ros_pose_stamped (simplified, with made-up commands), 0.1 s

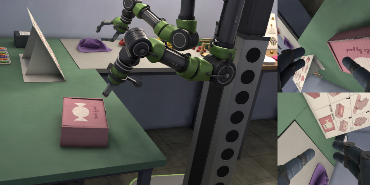R 377 -506 193, 75 -36 -56, 50 -24 83, 31, tips 0 -25 145, 12 24 147, -12 24 147. L 441 153 179, -2 -74 -67, 58 54 -61, 66, tips 0 42 146, 12 -41 146, -12 -41 147. Base. Camera 704 1296 650, -28 -88 -38, -96 25 13
right_pose: {position: {x: 0.3772, y: -0.5055, z: 0.1929}, orientation: {x: 0.745, y: 0.472, z: 0.250, w: 0.399}}
right_gripper: {position: 0.0315}
right_thumb: {thumb_x: 0.0000, thumb_y: -0.0245, thumb_z: 0.1453}
right_index: {index_x: 0.0115, index_y: 0.0241, index_z: 0.1466}
right_middle: {middle_x: -0.0115, middle_y: 0.0239, middle_z: 0.1467}
left_pose: {position: {x: 0.4407, y: 0.1529, z: 0.1786}, orientation: {x: 0.284, y: 0.869, z: -0.388, w: 0.113}}
left_gripper: {position: 0.0663}
left_thumb: {thumb_x: 0.0000, thumb_y: 0.0425, thumb_z: 0.1457}
left_index: {index_x: 0.0115, index_y: -0.0411, index_z: 0.1465}
left_middle: {middle_x: -0.0115, middle_y: -0.0408, middle_z: 0.1467}
base: {forward: 0.0000, left: 0.0000, turn_left: 0.000}

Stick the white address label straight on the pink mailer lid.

right_pose: {position: {x: 0.3770, y: -0.5069, z: 0.1922}, orientation: {x: 0.745, y: 0.472, z: 0.250, w: 0.400}}
right_gripper: {position: 0.0317}
right_thumb: {thumb_x: 0.0000, thumb_y: -0.0248, thumb_z: 0.1453}
right_index: {index_x: 0.0115, index_y: 0.0238, index_z: 0.1470}
right_middle: {middle_x: -0.0115, middle_y: 0.0243, middle_z: 0.1468}
left_pose: {position: {x: 0.4407, y: 0.1515, z: 0.1789}, orientation: {x: 0.285, y: 0.869, z: -0.388, w: 0.113}}
left_gripper: {position: 0.0662}
left_thumb: {thumb_x: 0.0000, thumb_y: 0.0427, thumb_z: 0.1457}
left_index: {index_x: 0.0115, index_y: -0.0406, index_z: 0.1464}
left_middle: {middle_x: -0.0115, middle_y: -0.0415, middle_z: 0.1467}
base: {forward: 0.0098, left: -0.0593, turn_left: 0.023}
